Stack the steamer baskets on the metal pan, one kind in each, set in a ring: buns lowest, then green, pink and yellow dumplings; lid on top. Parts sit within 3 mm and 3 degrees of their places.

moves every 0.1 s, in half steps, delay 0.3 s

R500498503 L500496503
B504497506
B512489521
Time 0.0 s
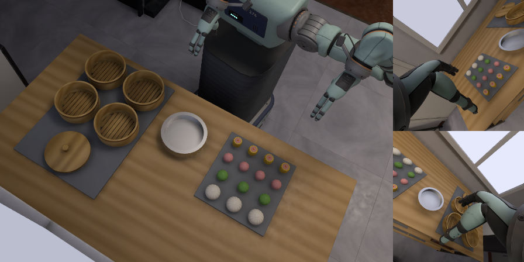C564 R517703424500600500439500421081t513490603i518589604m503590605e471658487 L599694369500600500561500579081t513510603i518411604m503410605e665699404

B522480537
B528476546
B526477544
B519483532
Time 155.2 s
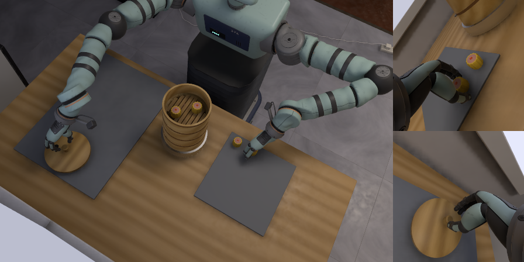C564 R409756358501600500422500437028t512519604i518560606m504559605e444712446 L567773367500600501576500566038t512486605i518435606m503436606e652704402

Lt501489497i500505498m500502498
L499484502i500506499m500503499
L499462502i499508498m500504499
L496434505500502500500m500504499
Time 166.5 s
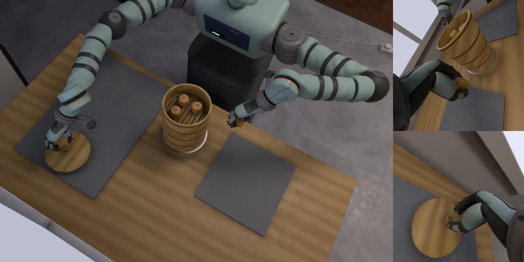C564 R409756358501600500422500437028t512519604i518560606m504559605e444712446 L547730374500600500594501533022t512478604i518443605m503442604e642701392

L412452498500510500500e401482461
L404474497499510502500
L400496496499508502500
L413510496497506500500
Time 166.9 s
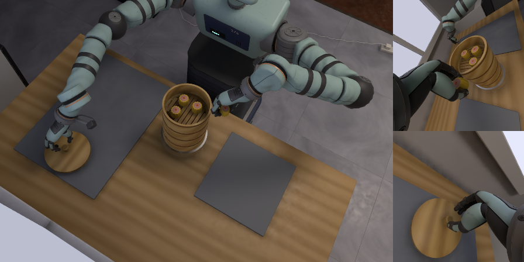C564 R408756358501600500422500437028t512519604i518560606m504559605e444712446 L531714373500600501597500525022t512477604i518443605m503442604e625696383

L437522498
L464528499
L487530500499500504500
L500524500t501492498m500503500
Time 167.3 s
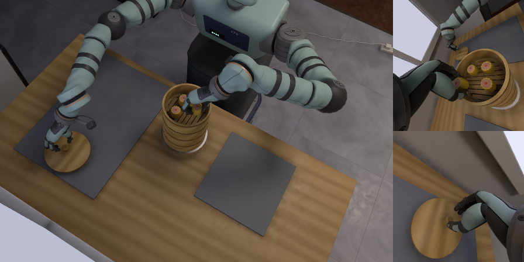C564 R408757358501600500422500437028t512519604i518560606m504559605e444712447 L511714372501600500598499519022t512477604i518443605m503442604e605694377

hold
L500500503
hold
hold
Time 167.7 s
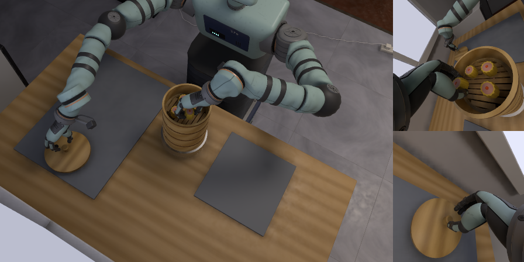C564 R408756358501600500422500437028t512519604i518560606m504559605e444712447 L508720372500600500598500519022t512477604i518443605m503443605e602697376

R501518506500500503500t500496500i500504500m500504500 L502518501
R499538507 L502538501
R499540507 L502542501501500498500
R501532506 L502532501
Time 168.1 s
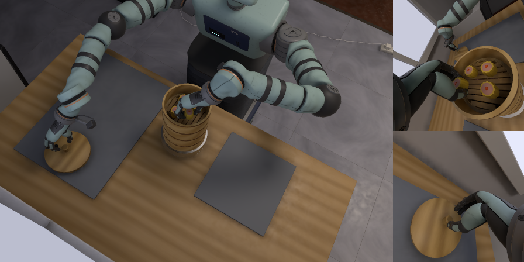C564 R408757358500600500422500437029t512519604i518560606m504560605e444712447 L508721372499600500598501519021t512477604i518443605m503443605e602697376

R501514506 L502516504
R503502505
R503498505
hold
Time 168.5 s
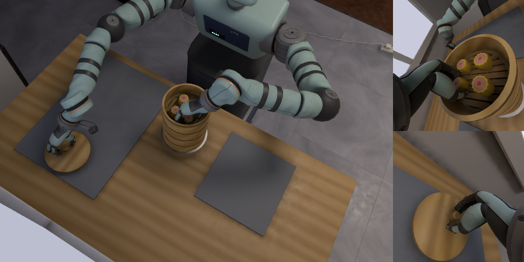C564 R408766358500600500422500437036t512515604i518563606m504563605e442716447 L508729371500600500598500519021t512477604i518443605m503443605e603701374

L500498500
hold
Rt500505500i500494499m500496500 Lt501496499i500503499m500502499
Ri500494500 Lt499500500i500501500m500500501
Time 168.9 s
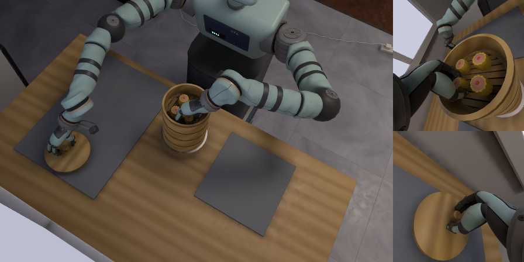C564 R408766358499600500422499437036t512515604i518564606m504563605e442716447 L508730372500600500598500519021t512477604i518443605m503443605e603702374

Rt500505500m500495500 Lt500501500i500499500m500499500
Rt500504500i500495500m500495500 Lt500501500i500498500m500498500
Rt500504500i500494500m500496500 Lt500502500i500497500m500497500
Rt500504500i500493499m500496500 Lt500503500i500497500m500497500
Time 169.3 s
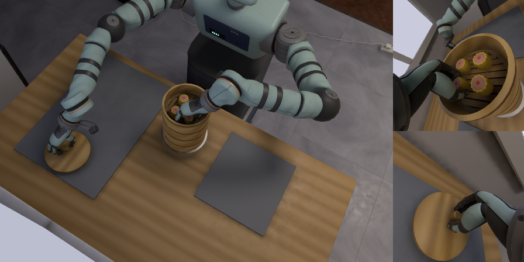C564 R408765358499600500422499437029t512518604i518560605m504561605e442716447 L508730372500600500598500519023t512478604i518443605m503443605e603702374

Rt500504500i500493499m500495500 Lt500506500i500495500m500495500
Rt500504500i500493499
Rt500504500i500499500m500495500 Lm500497500
Rt500505500m499500500
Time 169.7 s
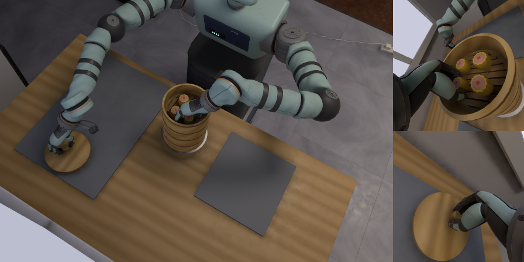C564 R408765358499600500422499437021t513522604i518556606m504555605e442716447 L508730372500600500598500519029t512481604i518439605m503440605e603702374

Rt500504499i500497499m500499499 Li500499501
Rt501509497i500492498m500497498 Lt501501501
Rt501514496i499489497m500495498
Rt501515495i499489496m500495498
L500484503
Rm501495499 L500460503
L503440503
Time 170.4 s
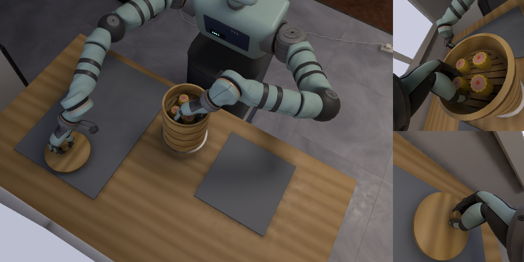C564 R408765358500600500422500437016t513525604i518553605m503553605e442716447 L508730372500600500598500519038t513486604i518435606m503436605e603702374

Rm500495498 L508428499
L527436489498496499500
L557458471498490499500
L581480457500482500500
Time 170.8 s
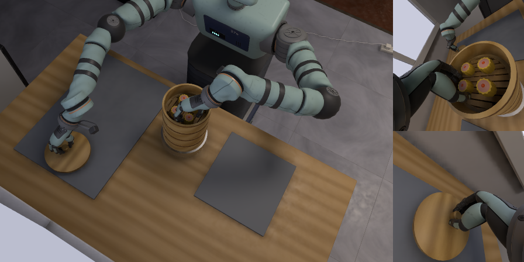C564 R408765358500600500422500437015t512525604i518553605m504552605e442716447 L508722371500600500598500519038t513486605i518435606m503436605e602698375

L593496452500478500500
L597506450500476500500
L596512449500474500500e575510525
L594516450498474499500e570510528
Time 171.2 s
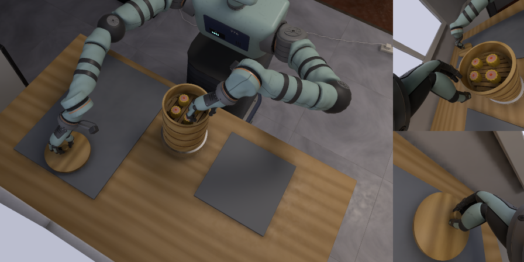C564 R408765358500600500422500437015t512525604i518553605m503552605e442716447 L520713365500600500596500527038t513486605i518435606m503436605e610695378

L593518452500474497500e563510530
Rt501512497i500491498 L589522454501476498500
Rt501514496i499490497m501495498 L584522457500480500500
L569520466498486499500
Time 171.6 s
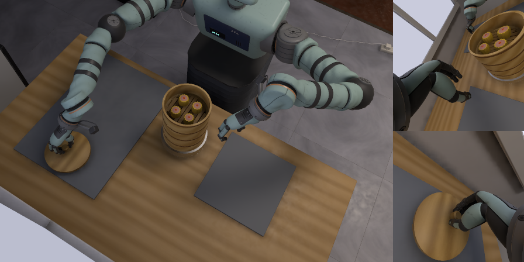C564 R408765358500600500422500437015t512525604i518553605m503552605e443716447 L541716354499600499590501544038t513486605i518435606m503436605e628697384

Ri499490497 L546516478500492497500
L523510488
L508504496
hold
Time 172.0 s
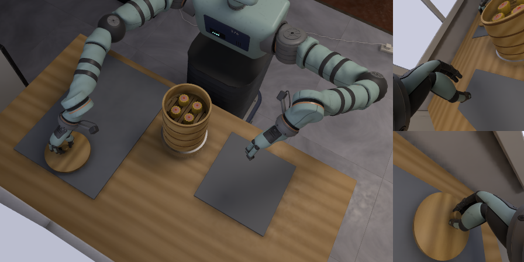C564 R408765358499600500422499437015t512525604i518553605m503552605e442716447 L559722344500600500582500557038t513486605i518435606m503436605e640700391

hold
hold
hold
R502478504
R505452507
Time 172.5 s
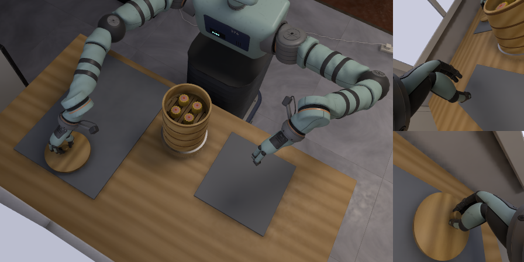C564 R408765358499600500422499437015t512525604i518552605m503552605e442716447 L562724342500600500581500558038t513486605i518435606m503436605e642700392

R515422510t501510498i500493498m500497499
R528404513m500496499
R543404514t501512496i499492497
R554410516t501514496i499491497m500495498
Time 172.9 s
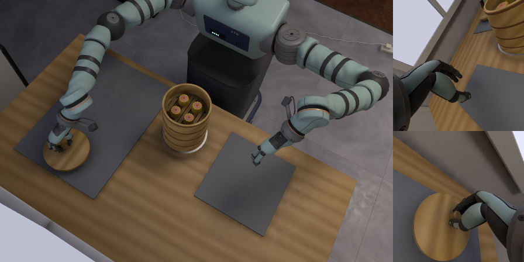C564 R409759358499600500422500437015t512525604i518552605m504552605e442714447 L562724342501600500581499558038t513486605i518435606m503436605e642700392

R563416518t501515496i499490497
R569420520
R575426519m501495498
R579430520
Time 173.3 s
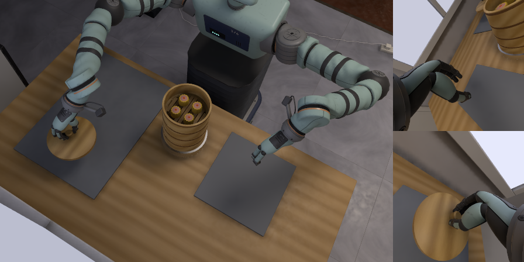C564 R419739361499600499422499437015t512525604i518552605m503552605e443701451 L562723342500600500581500558038t513486605i518435606m503436605e642700392

R583436521
R586440521
R590444522
R592446523
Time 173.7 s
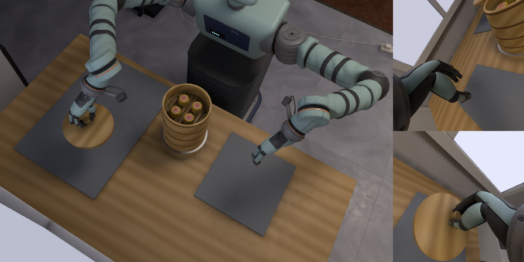C564 R435724365499600499422499437015t512525605i518552605m504552605e445690454 L562724342500600500581499558038t513486605i518435606m503436605e642700392

R592450523
R592454523
R594456524
R596460524
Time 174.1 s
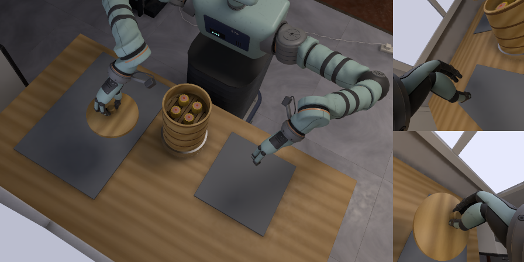C564 R455712369499600499422499437015t512525605i518552605m504552605e451680456 L562724342500600500581499558038t513486605i518435606m503436605e642700392

R596466524
R596470524
R598476525
R596484524
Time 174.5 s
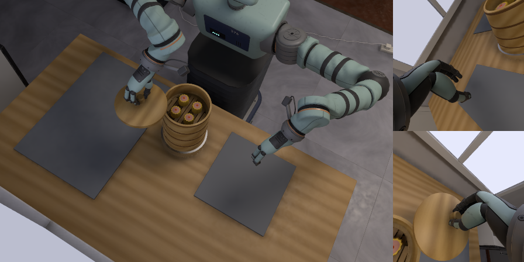C564 R476704373499600500422499437015t512525605i518552605m504552605e460672456 L562724342500600500581499558038t513486605i518435606m503436605e642700392

R588500522t502515495
R576514520e534504481
R549522516
R521524509
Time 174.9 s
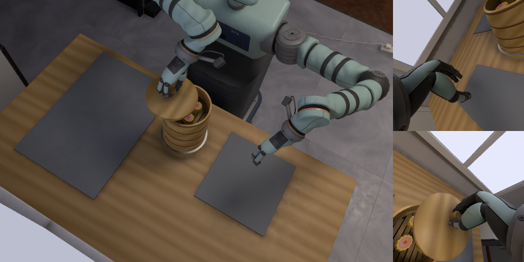C564 R497700378499600500422499437015t512525605i518552605m504552605e472667455 L562724342500600500581500558038t513486605i518435606m503436605e642700392

R505514504
R500502503
hold
hold
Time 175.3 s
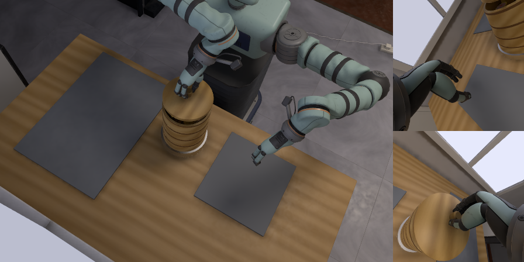C564 R507705380499600500422499437015t512525604i518552605m504552605e476668453 L562724342500600500581499558038t513486605i518435606m503436605e641700392

hold
hold
R495498503
R493498502
hold
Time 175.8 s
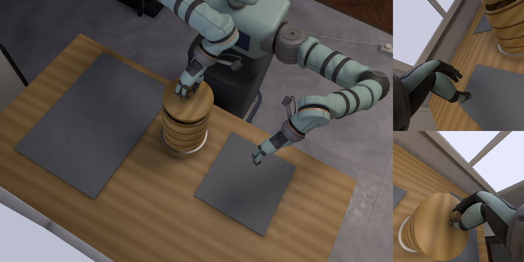C564 R507706380499600500422499437015t512525604i518552605m504552605e476668452 L562724342500600500581500558038t513486605i518435606m503436605e642700392

hold
R499496504t503515495
Ri500492497
hold
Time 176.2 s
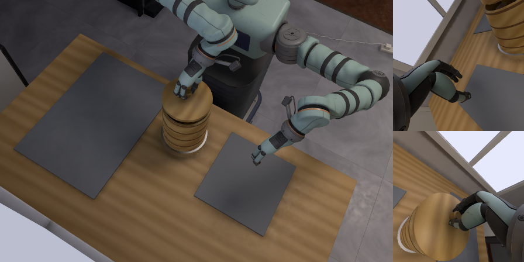C564 R506706380499600500422500437015t512525604i518552605m504552605e476668452 L562724342500600500581500558038t513486605i518435606m503436605e642700392

hold
Rt502514496
Rt501514496m500496498
hold
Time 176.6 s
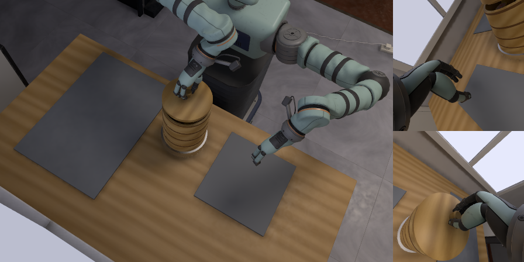C564 R506706380499600500422500437015t513525604i518553605m504552605e476668453 L562724342500600500581500558038t513486605i518435606m503436605e642700392

hold
hold
R499498502504500495500
R498498499508500491500
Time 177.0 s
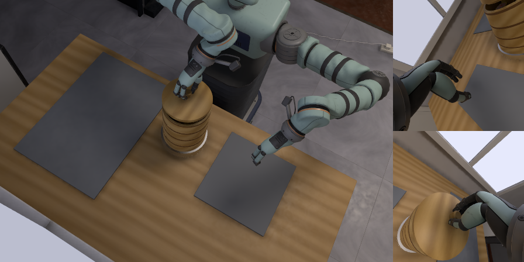C564 R506706380499600500422500437015t513525604i519553605m504552605e476668453 L562724342500600500581500558038t513486605i518435606m503436605e642700392

R498502499508500491500
R499506502505500494500
R499510502
R499512502
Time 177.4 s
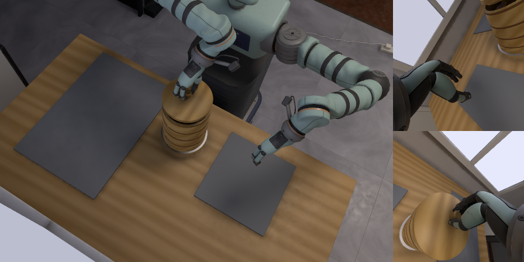C564 R506706380503600503422504437015t513525604i519553605m503552605e476669452 L562724342500600500581500558038t513486605i518435606m503436605e642700392

R499510504
R499506504
R499502502497500503500
R499502502496500505500
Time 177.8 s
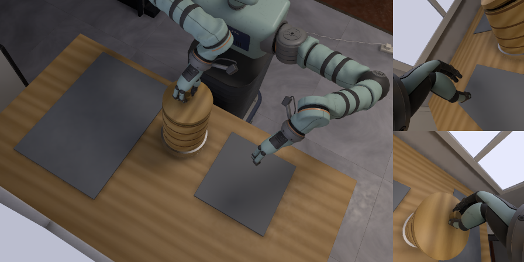C564 R506709379506600505422508437015t513525604i519553605m503552605e475670451 L562724342500600500581500558038t513486605i518435606m503436605e642700392

R499502504496500505500
R498500506496500505500
R498500506496500505500
R501500506496500505500
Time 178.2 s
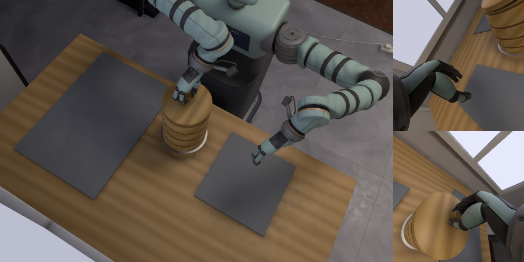C564 R506710379504600504422505437015t513525604i519553605m503552605e474671450 L562724342500600500581500558038t513486605i518435606m503436605e642700392

R501500506
R501500506499500502500
hold
hold
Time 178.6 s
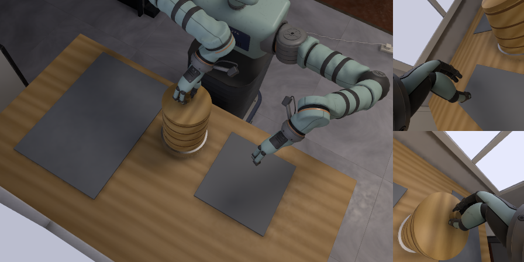C564 R506711379500600501422501437015t513525604i519552605m503552605e474670451 L562724342500600500581500558038t513486605i518435606m503436605e642700392

Rt501510497i499493498m500497499
Rt500503499i500498499m500499499
Rt500499500i500501500m500501500
Rt500499500i500501500m500501500
Rt500498500i500502500m500502500
Rt500497500i500502500m500502500
Rt500494500i500506500m500505500
Rt500489500i499510500m500508500
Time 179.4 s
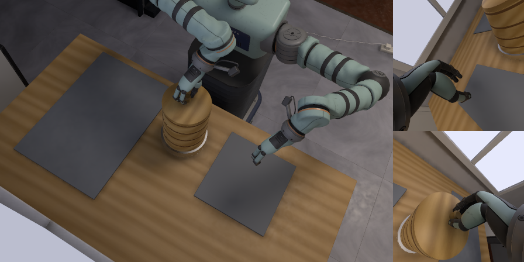C564 R506711380499600500422500437018t513524604i519555605m503555605e474670451 L562724342500600500581500558038t513486605i518435606m503436605e642700392

Ri499511500
Rt500496500i499510500
Ri499503500m500503500
Ri500498500m500503501
Rm500503501
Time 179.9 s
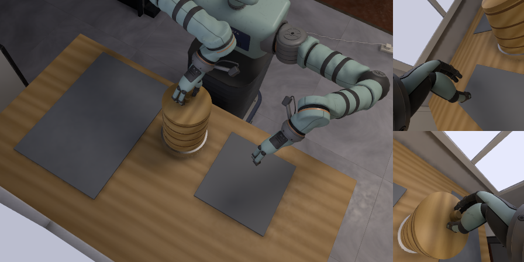C564 R506711380499600500422500437035t513515604i518563605m503561605e474670451 L562724342500600500581500558038t513486605i518435606m503436605e642700392

hold
hold
Ri500499500
R499494502
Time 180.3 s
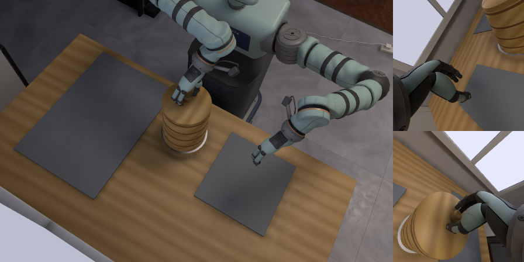C564 R506711380499600500422500437037t513515604i518565605m503564605e474670451 L562724342500600500581500558038t513486605i518435606m503436605e642700392

R499476502
R496456505m500499500
R476446511
R449446515
R421460521498502499500
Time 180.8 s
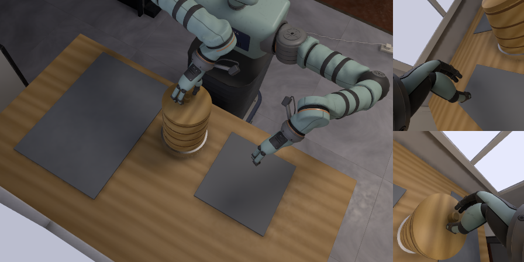C564 R506708379499600501422500437037t513515604i518564605m503565606e475669451 L562724342501600500581499558038t513486605i518435606m503436605e642700392

R403476527498504499500
R396486527500504500500
R396492527e435512532
R398498528500504500500e435518535
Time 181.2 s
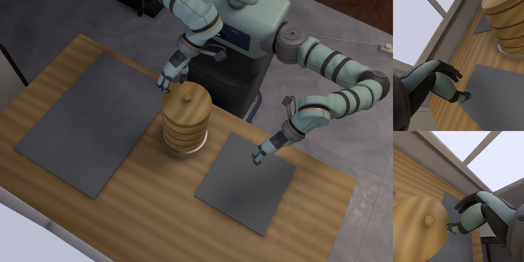C564 R493699383500600500422500438037t513515604i518564605m503564605e470665458 L562724342500600500581500558038t513486605i518435606m503436605e641700392

R398502528e443518536
R405506526502504501500e450518534
R414506523
R436508518500502500500
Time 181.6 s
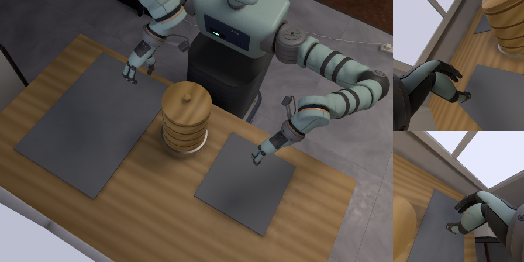C564 R470698388500600499420500440037t513515604i518564605m503564605e455667467 L562724342500600500581500558038t513486605i518435606m503436605e642700392

R462510513
R482504506
R495498503
hold
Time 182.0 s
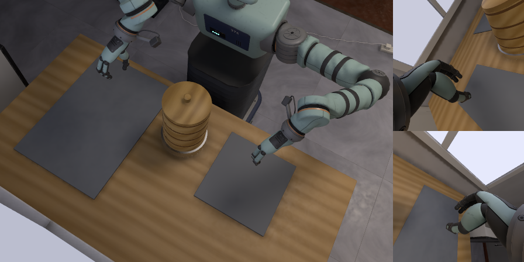C564 R454701392500600500419500441037t513515604i518564605m503564605e445670474 L562723342501600500581500558038t513486605i518435606m503436605e642700392

hold
hold
hold
R500498503
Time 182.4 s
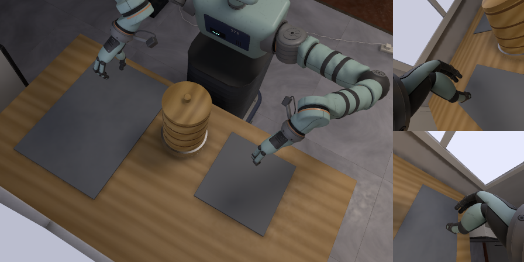C564 R452701392500600500419500441037t513515604i518564605m503564605e444671476 L562724342500600500581500558038t513486605i518435606m503436605e642700392

hold
hold
hold
hold
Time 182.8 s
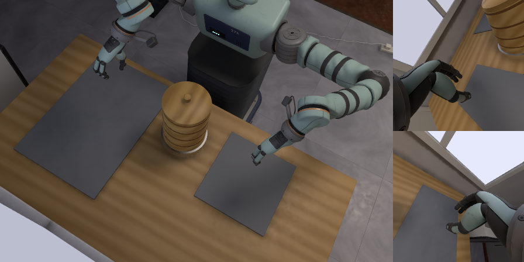C564 R452701392500600500419500441037t513515604i518564605m503564605e444671475 L562724342500600500581500558038t513486605i518435606m503436605e642700392

hold
hold
hold
hold
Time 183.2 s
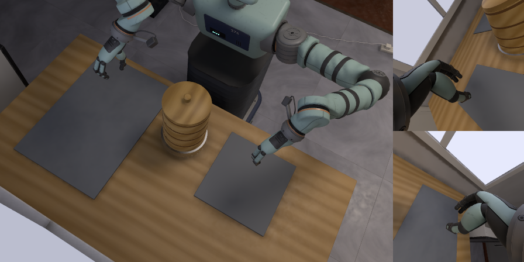C564 R452701392500600500419500441037t513515604i518564605m503564605e444671475 L562724342500600500581500558038t513486605i518435606m503436605e642700392

done
